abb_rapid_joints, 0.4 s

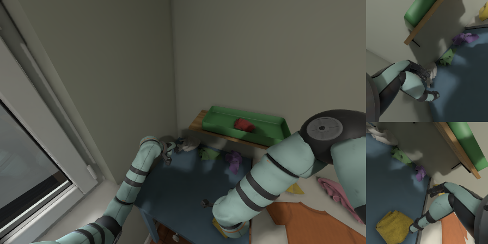R joints 115 15 -132 118 -150 80 -40, 400 -72 904, 10 -4 -99, 93 -35 11, 81, tips 13 -8 104, 18 88 105, 3 87 105. L joints 25 16 0 110 49 -98 32, 529 218 963, 17 -4 -98, -96 22 -17, 40, tips 13 -13 104, 18 -65 105, 4 -66 105. Torso joints 305. Base. Head 17 29. Camera 115 28 1456, 80 26 -53, 30 -96 -2
T_ROB_R: MoveAbsJ [114.9,14.8,-131.5,118.3,-150.3,80.3,-40.3], vmax, fine, tool0;
T_ROB_R: g_MoveTo 80.6;
T_ROB_R: Set_thumb [12.6,-8.4,103.9];
T_ROB_R: Set_index [17.8,87.7,104.7];
T_ROB_R: Set_middle [3.1,87.3,104.9];
T_ROB_L: MoveAbsJ [24.6,15.8,0.1,110.2,49.3,-98.3,31.6], vmax, fine, tool0;
T_ROB_L: g_MoveTo 39.9;
T_ROB_L: Set_thumb [13.0,-13.0,104.4];
T_ROB_L: Set_index [17.5,-65.1,105.4];
T_ROB_L: Set_middle [3.6,-65.8,105.3];
Set_torso [305.4];
Set_base [0.0,0.0,0.0];
Set_head [17.2,28.6];

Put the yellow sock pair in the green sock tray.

T_ROB_R: MoveAbsJ [104.5,6.7,-135.3,110.6,-155.4,82.7,-35.1], vmax, fine, tool0;
T_ROB_R: Set_thumb [13.2,-8.9,104.0];
T_ROB_R: Set_index [17.8,89.0,104.6];
T_ROB_R: Set_middle [3.2,88.3,105.4];
T_ROB_L: g_MoveTo 39.6;
T_ROB_L: Set_thumb [13.2,-13.0,104.4];
T_ROB_L: Set_index [17.5,-64.3,105.4];
T_ROB_L: Set_middle [3.6,-65.7,105.3];
Set_base [0.1,0.0,0.0];
